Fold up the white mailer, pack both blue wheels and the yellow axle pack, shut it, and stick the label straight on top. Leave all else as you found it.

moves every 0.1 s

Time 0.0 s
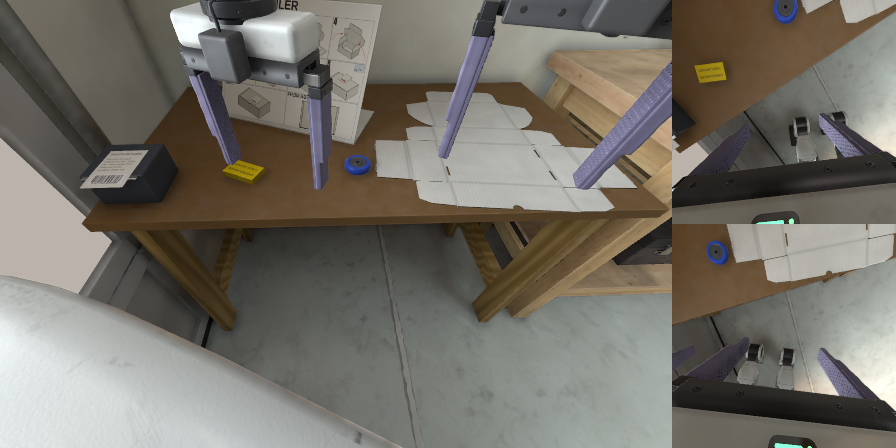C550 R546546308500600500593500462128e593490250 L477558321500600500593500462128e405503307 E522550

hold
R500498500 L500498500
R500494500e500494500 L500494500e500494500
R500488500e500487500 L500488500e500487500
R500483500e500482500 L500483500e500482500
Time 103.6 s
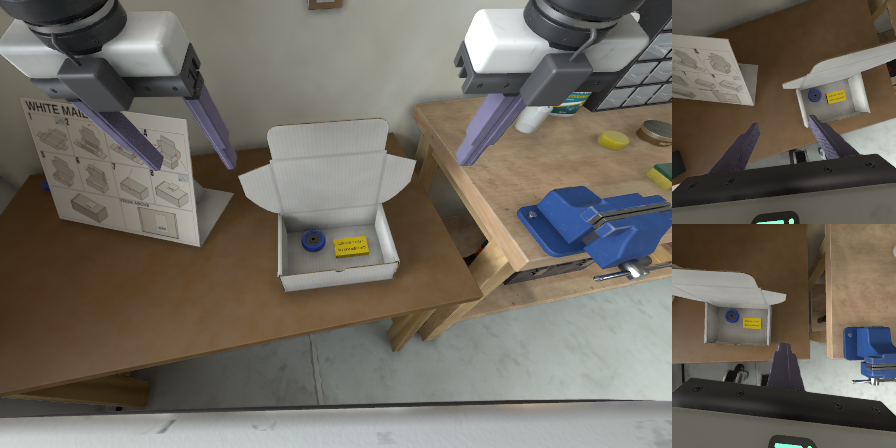C554 R544561323499597524600500503000e612510277 L449561320500597524600500503092e383512272 E499553

hold
hold
hold
B500500505
B499500513
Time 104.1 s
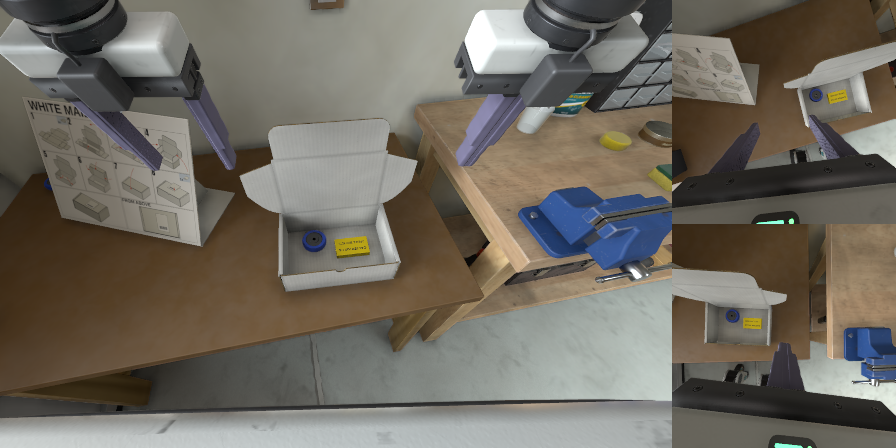C554 R544561323499597524600500503000e612510277 L449561320499597524600500503092e384512273 E499553

B498500523
L499500500 B497500532
R499500500 B497500541
L499500500 B497500549
B496500556
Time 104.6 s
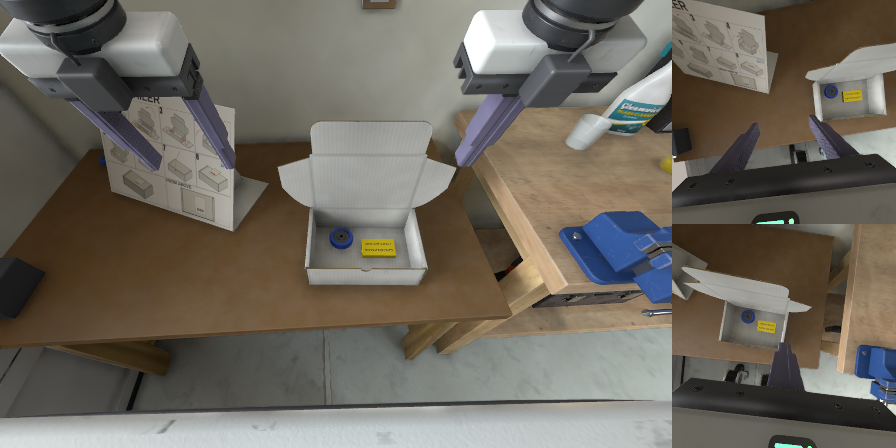C554 R544561323499597524600500503000e613510275 L448561320499597524600500503092e385512275 E499553

B495500562
L499500499 B495499568
R499500500 B495499573
B495500576
B494500579
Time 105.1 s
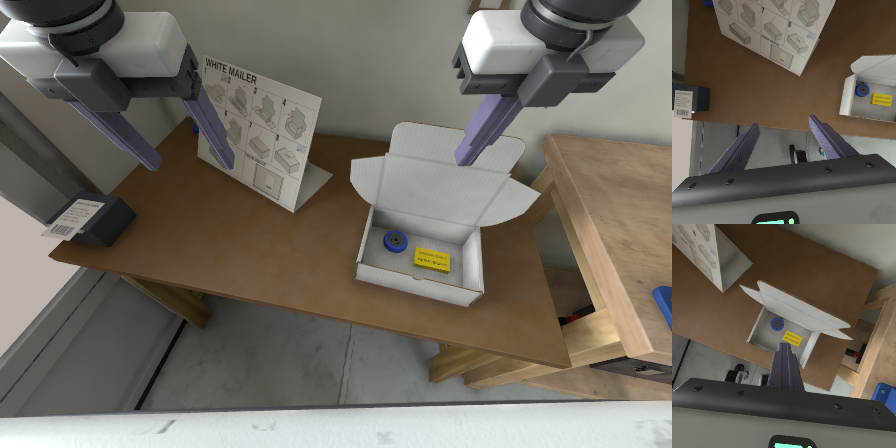C554 R543561323499597524600500503000e613510274 L448561320499597524600500503092e385512276 E499553

B494499580
B494499580
B495500580
B495500578
B495500575
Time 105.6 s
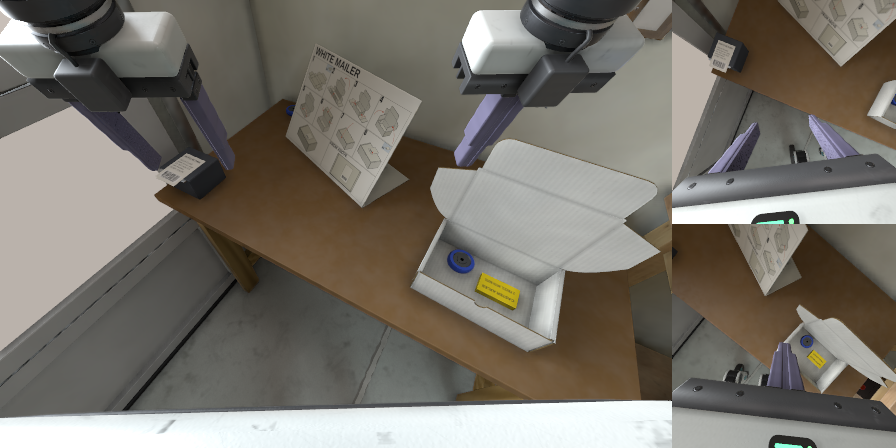C554 R543561323500597524600500503000e614510275 L448561320499597524600500503092e385512276 E499553

B495500570
B495499565
B495499559
L501500500 B496500552
B497500544
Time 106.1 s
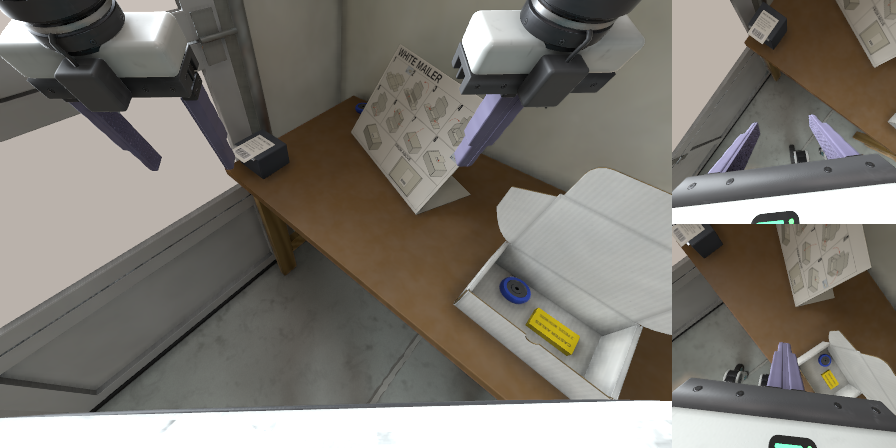C554 R543561323500597524600500503000e613510276 L448561320499597524600500503092e384513274 E499553

R501500500 B498500536
B498500527
L501500500 B499500518
B499500509
R501500500 L501500501 B503500506
